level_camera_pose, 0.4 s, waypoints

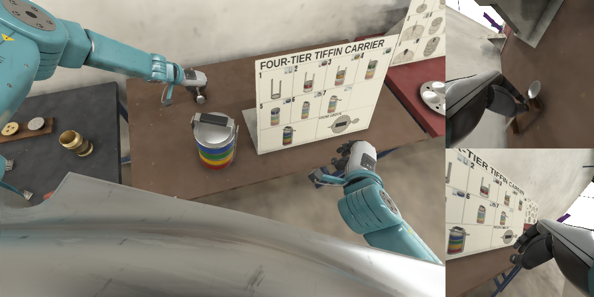R 313 486 215, 6 91 41, 63 -35 69, 13, tips 15 33 124, 21 61 125, 5 60 125. L -94 579 528, -4 93 35, -95 8 -30, 0, tips 15 -37 125, 16 -56 126, 6 -44 70. Base. Camera 618, 0 90 44, 100 0 0
R578622304506591541563465569013t500500500i500500500m500500500 L476645382496593535405508470000t500500500i500500500m500500500 B500500500

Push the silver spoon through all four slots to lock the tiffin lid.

Rm500499500 L468627369491594533412508454000t500495499i501505499
